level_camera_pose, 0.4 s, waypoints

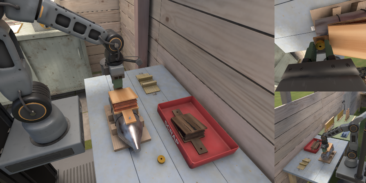R -93 399 536, 1 100 0, 32 0 -95, 27. Camera 564, -1 64 77, 100 1 0
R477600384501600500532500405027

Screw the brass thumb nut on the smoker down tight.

R477600384501600500512500401000
